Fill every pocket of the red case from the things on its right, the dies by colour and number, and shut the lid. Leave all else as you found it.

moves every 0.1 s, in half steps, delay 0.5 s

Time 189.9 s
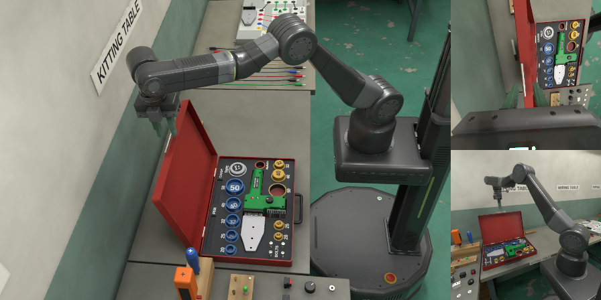C546 R438712476507600499599493487030e525656494

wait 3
R506506499500500500503
R508516499
R510526501
R510532501
R510528501
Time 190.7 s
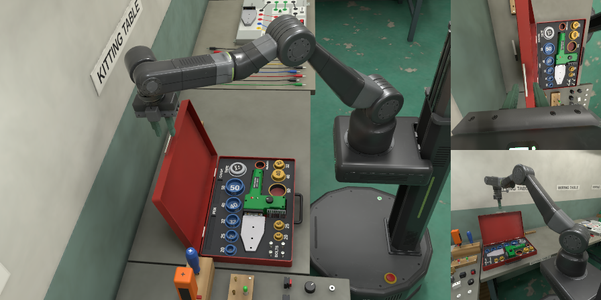C546 R437712476507600499599493486030e525656494

R508520501
R514508501500500502500
R524498499500500504500
R536490498501500506500
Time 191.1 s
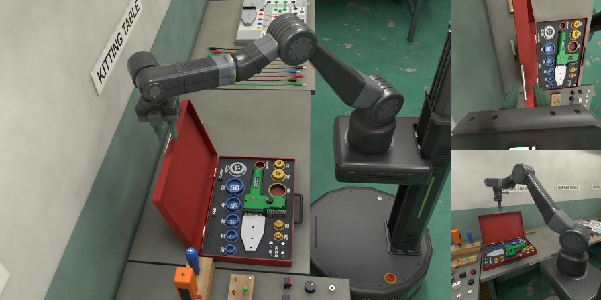C546 R439717476507600499599493486033e525655494

R546490497501500506500
R560488494501500510500
R572488492501500514500
R580492492502500518500
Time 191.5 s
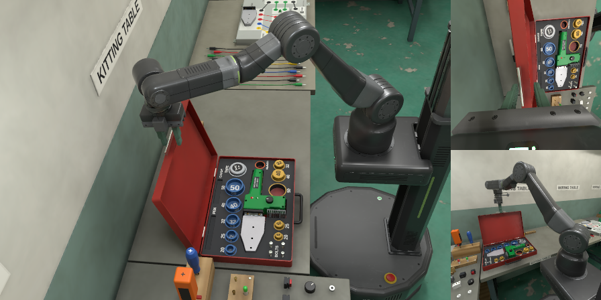C546 R441721475506600499599494486033e527654494

R580496492502500520500
R580500492502500522500
R578506492505500526500
R578510492505500528500
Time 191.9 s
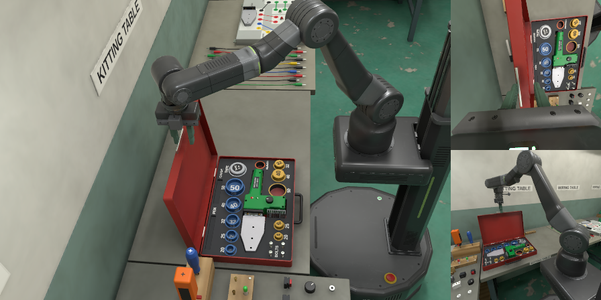C546 R451719474499600500599501487033e538645496

R576514492503500530500
R572518492503500532500
R568522493506500534500
R568530493503500528500
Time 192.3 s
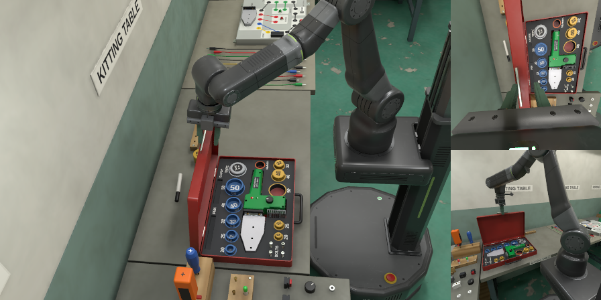C546 R468719472483599502598517487033e558634500

R570536493502500520500
R568542493502500516500
R566546493501500514500
R562550493501500514500
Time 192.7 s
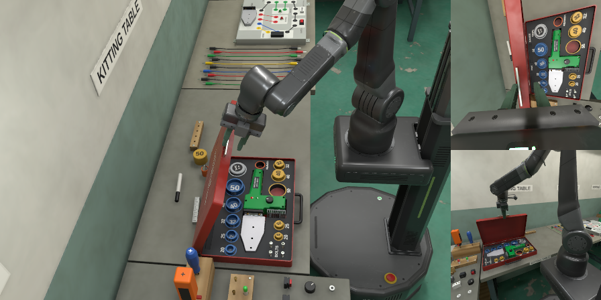C546 R484723470460592506591540487033e576628506

R558554494501500514500
R554558494501500512500
R548562495501500510500
R544566495501500510500
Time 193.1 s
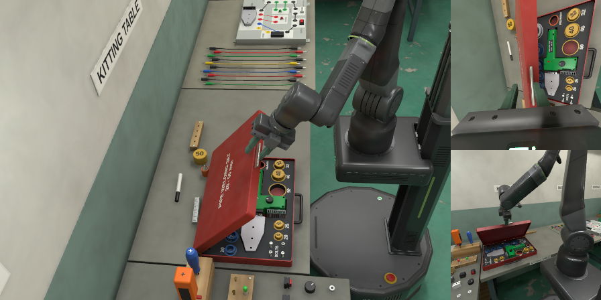C546 R499731468446584507583554489033e585626509

R540568496501502510500
R536572498501502508500
R532574499501500508500
R526576499501500506500
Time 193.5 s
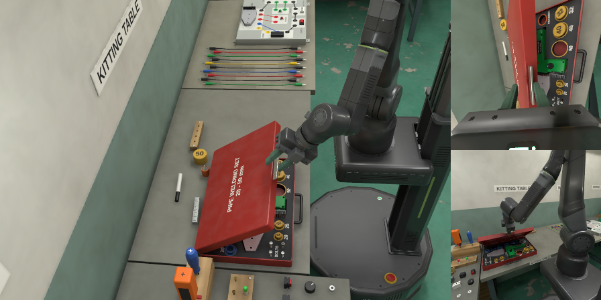C546 R511743466438578508577563490033e585626505

R520576500501502506500
R512570499
R508560499500500504500
R504542502
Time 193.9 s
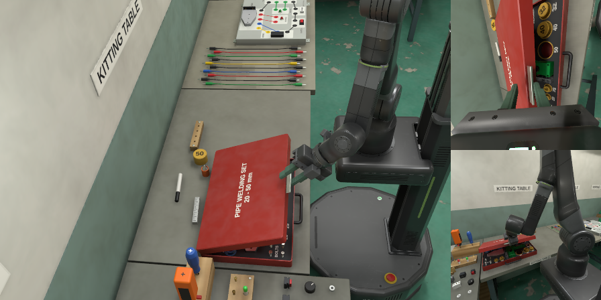C546 R520758465433573509573568490033e578631491

R500526502500500502500
R498512502
R496508502
R496504502
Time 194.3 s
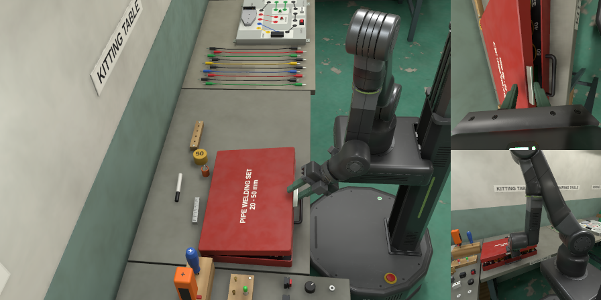C546 R525774464430571509570570490033e567641471

R496504502
R496504502
R496504502
R496504502
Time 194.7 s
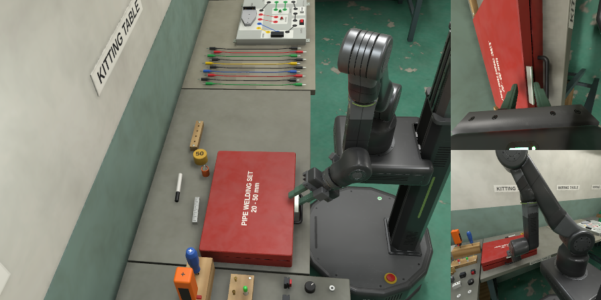C546 R526780464429570509570571491033e562648463

R498504502
R498504502500500502500
R500504502
hold
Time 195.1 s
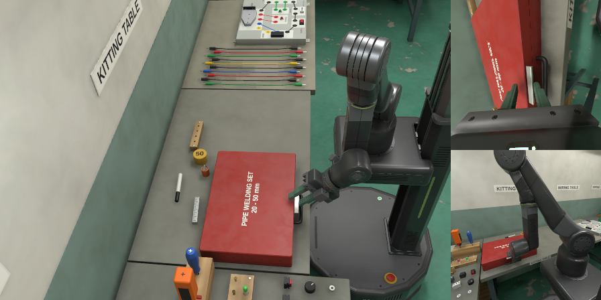C546 R526781464430570509570571491033e561650462

hold
hold
hold
R500500500
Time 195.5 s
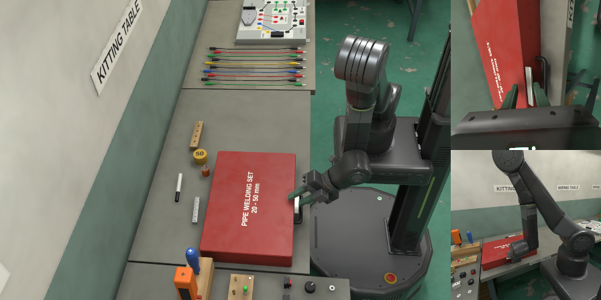C546 R526782464429570509569572491033e560651461

R498502500
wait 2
R500498502
hold
R502498502500500500540
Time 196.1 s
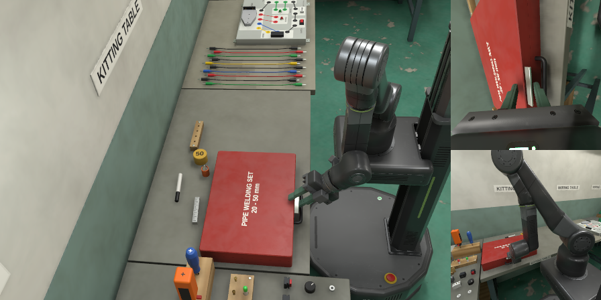C546 R526782464429570509569572491033e560651460

R510488501500500500540
R518478500500502500540
R518466500501506494540
R510460501501512488540
R496458504500518484536
R483460506502522480500
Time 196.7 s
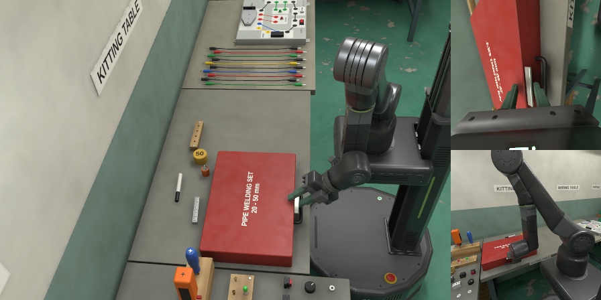C546 R526783464429570509569572491033e560652460

R472464505502524478500
R469468507500526478500
R463474508498528480500
R455480509494528483500
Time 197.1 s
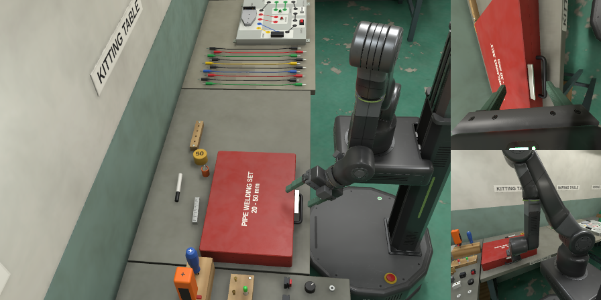C546 R529776464433573513572569488096e570644466

R445486510491530487500
R437490509489532491500
R432496507487532493500
R430502507483532494500
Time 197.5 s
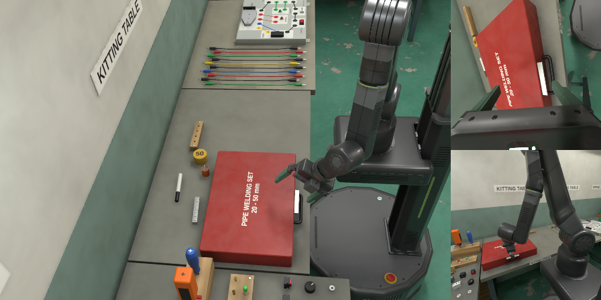C546 R523768465448582524579556475110e575636478

R428506508481532496500
R426506506482532498500
R426508506481534496500
R426508506481534496500
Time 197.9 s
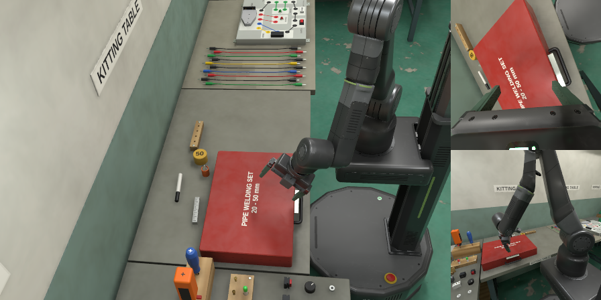C546 R512765466464589528576545454110e569636482

R426508506483532496500
R428508506483534496500
R428508506483534496500
R426508506483534496500
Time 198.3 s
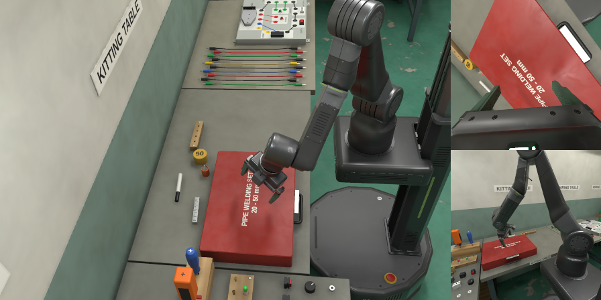C546 R496766467474594523564535431110e559639483

R426510506485534494500
R428512506487534491500
R428516506487534491500
R428522506487534491500
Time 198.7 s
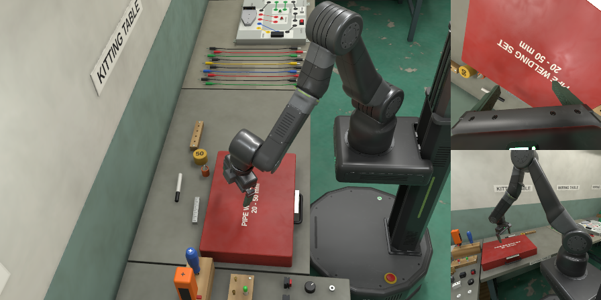C546 R480768468483597516545522413110e547644484

R434534505489532493500
R446544504491526493500
R468540503496516496500
R486530503498508498500
